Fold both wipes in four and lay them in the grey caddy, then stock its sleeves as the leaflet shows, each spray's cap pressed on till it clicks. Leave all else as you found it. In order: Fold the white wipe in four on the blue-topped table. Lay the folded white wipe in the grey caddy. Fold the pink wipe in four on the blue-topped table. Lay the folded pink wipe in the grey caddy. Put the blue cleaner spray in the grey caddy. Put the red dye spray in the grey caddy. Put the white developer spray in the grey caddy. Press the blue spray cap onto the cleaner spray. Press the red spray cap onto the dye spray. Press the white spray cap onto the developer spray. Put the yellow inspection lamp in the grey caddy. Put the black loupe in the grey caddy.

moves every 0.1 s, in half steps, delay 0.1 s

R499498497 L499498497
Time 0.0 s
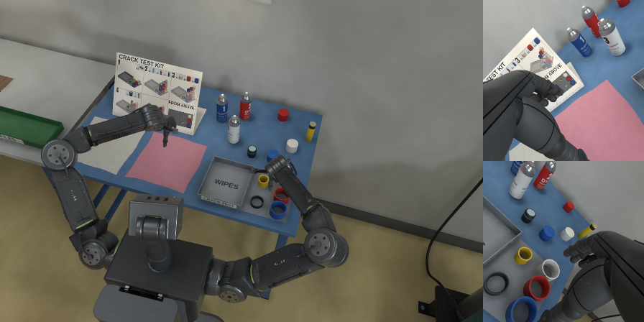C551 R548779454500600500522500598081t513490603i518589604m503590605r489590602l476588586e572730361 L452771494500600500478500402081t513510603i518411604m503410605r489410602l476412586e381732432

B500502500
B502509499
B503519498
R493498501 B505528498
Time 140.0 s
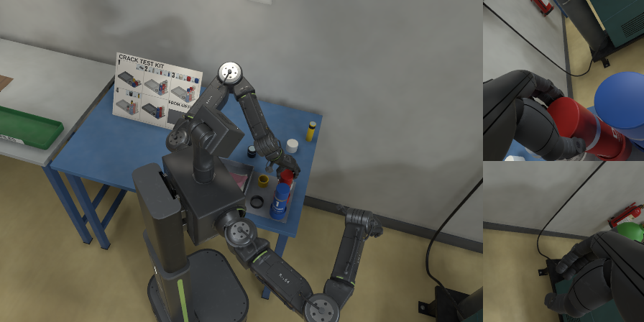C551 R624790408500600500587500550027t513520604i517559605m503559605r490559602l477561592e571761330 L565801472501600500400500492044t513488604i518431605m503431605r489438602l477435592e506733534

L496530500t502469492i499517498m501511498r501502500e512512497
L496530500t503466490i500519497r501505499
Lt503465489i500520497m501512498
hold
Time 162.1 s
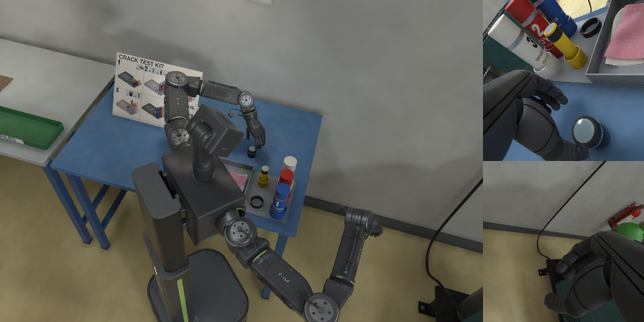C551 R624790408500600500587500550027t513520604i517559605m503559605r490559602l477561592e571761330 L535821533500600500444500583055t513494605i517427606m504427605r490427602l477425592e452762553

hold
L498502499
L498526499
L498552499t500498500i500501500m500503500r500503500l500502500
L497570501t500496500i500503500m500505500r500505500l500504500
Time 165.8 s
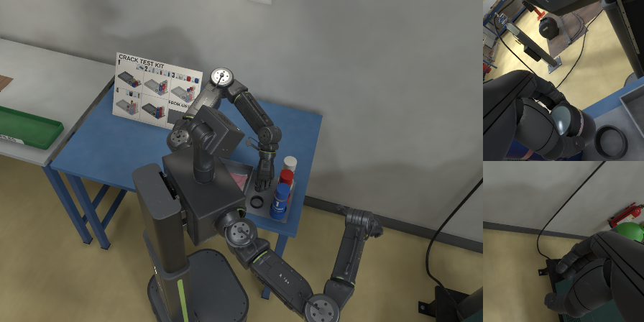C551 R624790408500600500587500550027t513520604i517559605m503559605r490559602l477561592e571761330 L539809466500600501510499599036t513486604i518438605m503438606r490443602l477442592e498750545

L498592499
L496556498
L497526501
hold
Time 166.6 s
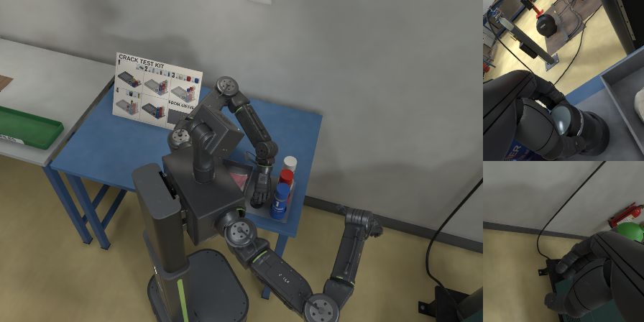C551 R624790408500600500587500550027t513520604i517559605m503559605r490559602l477561592e571761330 L539827466500600500510500599036t513486604i518438605m503438606r490443602l477442592e501759545

L499534502
L497532501
L497522501
hold
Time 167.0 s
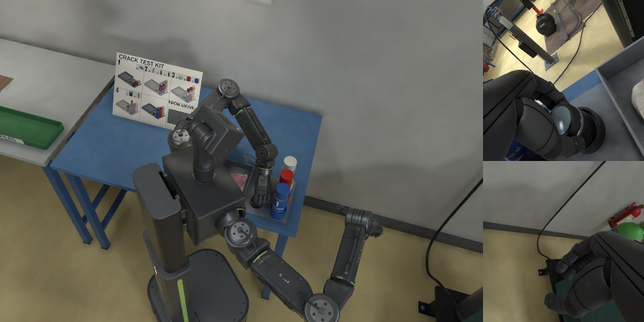C551 R624790408500600500587500550027t513520604i517559605m503559605r490559602l477561592e571761330 L539832467500600500510500600036t513486604i518438605m503438606r490443602l477442592e502762545

hold
hold
Lt500491499i500505499m500504499
Lt501500500i500501500m500501500
Lt500501500i500499500m500499500r500499500l500499500
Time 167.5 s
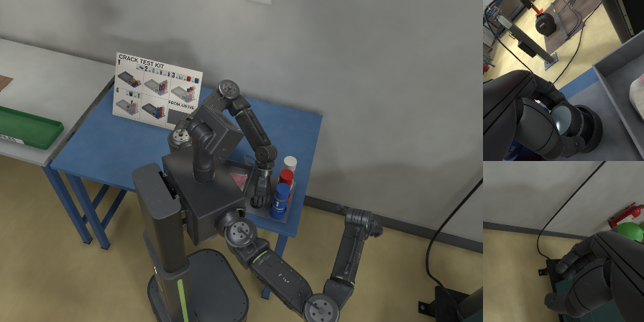C551 R624790408500600500587500550027t513520604i517559605m503559605r490559602l477561592e571761330 L539833467500600500510500600036t513486604i518437605m503438606r490443602l477442592e502763544

Lt500501500i500498500m500498500r500498500l500498500
Lt500501500i500498500m500497500r500497500l500497500
Lt500502500i500497500m500497500r500496500l500496500
Lt499507500i500493500m500492500r500489500l500488500
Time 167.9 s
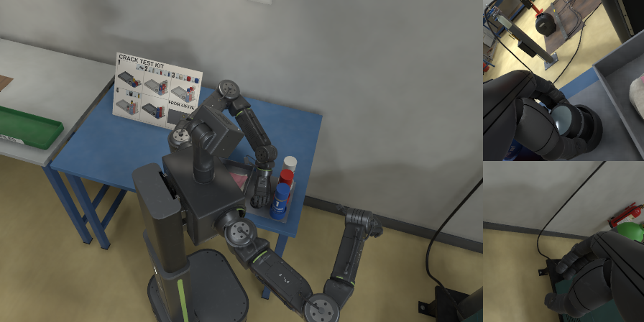C551 R624790408500600500587500550027t513520604i517559605m503559605r490559602l477561592e571761330 L539833467500600500510500600041t514488604i518435605m503435606r490441602l477439592e502763544

Lt499505500r500489500
Lr500490500
Ll500497500
Li500499500l500497500
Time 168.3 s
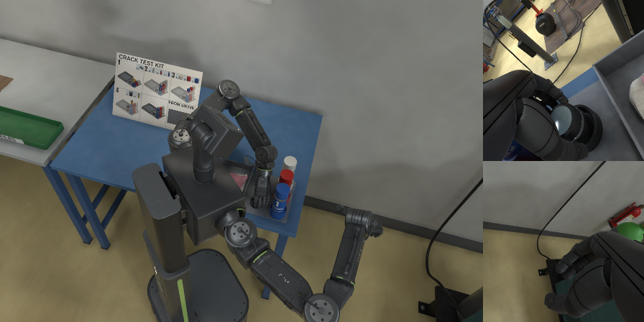C551 R624790408500600500587500550027t513520604i517559605m503559605r490559602l477561592e571761330 L539833467500600500510500600053t513493604i518429605m503428606r490429602l477428592e502763544

hold
hold
Rt500497500i500503500m500503500r500504500l500503500 L497468501e498478499
Rt500491500i500509500m500509500r500509500l500509500 L496436498t500503500i500497500m500497500r500497500l500498499
Rt500486500i500514500m500514500r500512500l500514500 L493408486t500508500i500492500m500492500r500492500l500493497
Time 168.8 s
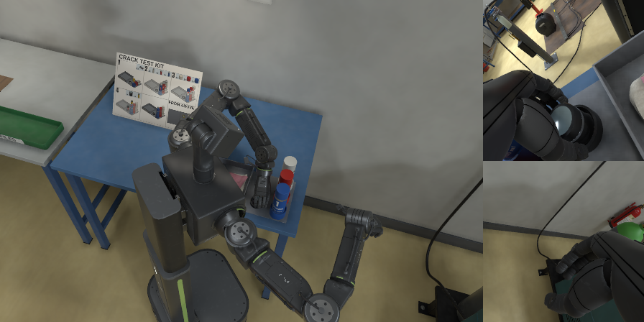C551 R624790408500600500587500550028t513519604i517560605m503560605r490560602l477562592e571761330 L539832467500600500510500600053t513494604i518428605m503428606r490427602l477425592e502762544

Rt500483500i500516500m500516500r500514500l501513499 L486402467t500513500i500487500m500487500r500489500
Rt500482500i500517500m500517500r500517500l501512497 L481402445t500514499m500486500r500489500l500490495e517440482
Rt500483499i500516499m500517500r500516500l501510496 L476406427i500493498m500491499e532436469
L473408415i500496499r500494500e538430460
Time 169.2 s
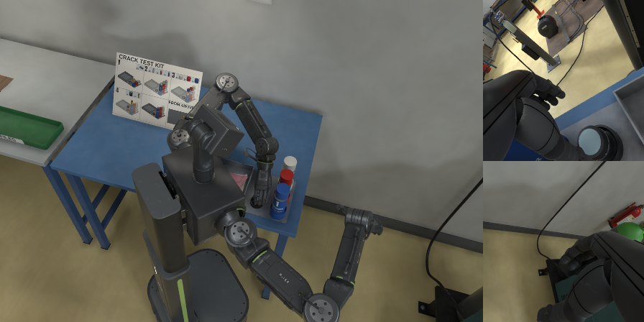C551 R624790408500600500587500550066t513500605i517579605m503578606r489577602l477578591e571761330 L538816462500600500510500600079t512507604i518415606m503415606r490416603l478421590e502753544

Rr500506500l499507497 L472408412l499495497e538432456
Rr500504500 L471408414l499495497e536432451
L472410417e532434449
L474420427l499496498e527442451
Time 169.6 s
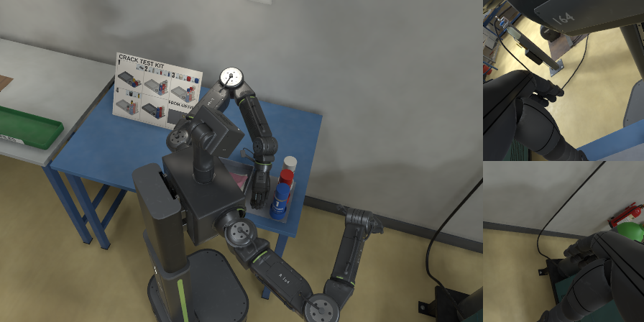C551 R624790408500600500587500550081t513490603i518589604m503590606r489589602l477586587e571761330 L534800447500600501510499600081t513510603i518412605m503411605r490410602l478416588e508740536

L479436440e520454456
L485460462
hold
L495494496
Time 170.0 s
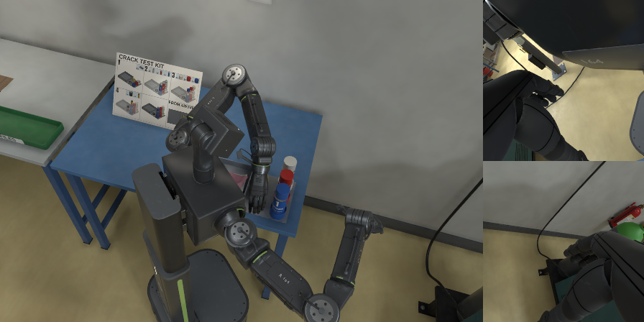C551 R624790408500600500587500550081t513490603i518589604m503590606r489591602l477586587e571761330 L530788436500600501510499599081t513510603i518412605m503411605r490410602l477413586e512731528

hold
hold
hold
hold
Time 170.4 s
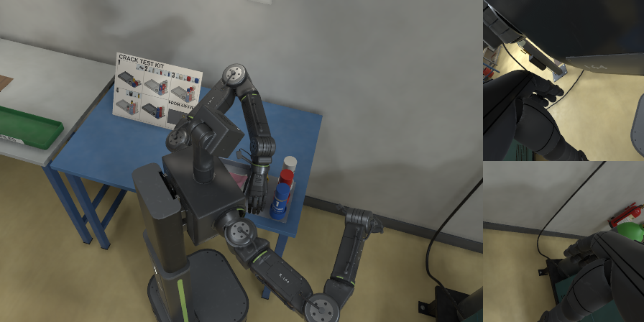C551 R624790408500600500587500550081t513490603i518589604m503590606r489591602l477586587e571761330 L530787435500600500510500600081t513510603i518412605m503411605r490410602l477413586e512731528

hold
hold
hold
hold
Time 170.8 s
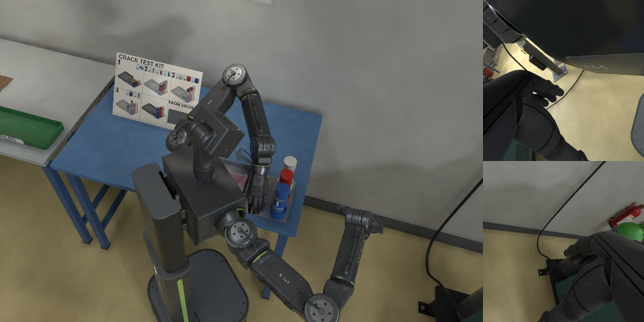C551 R624790408500600500587500550081t513490603i518589604m503590606r489591602l477586587e571761330 L530787435500600500510500600081t513510603i518412605m503411605r490410602l477413586e512731528

hold
hold
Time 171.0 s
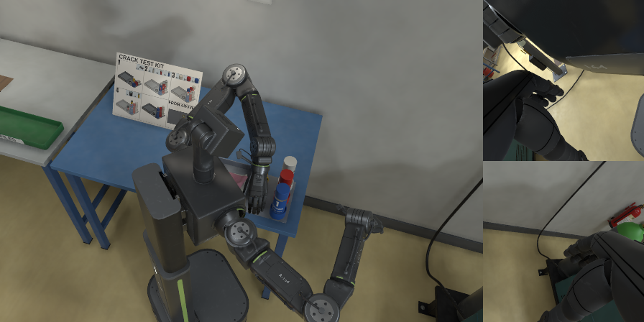C551 R624790408500600500587500550081t513490603i518589604m503590606r489591602l477586587e571761330 L530787435500600500510500600081t513510603i518412605m503411605r490410602l477413586e512731528

hold
hold
hold
hold
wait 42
done
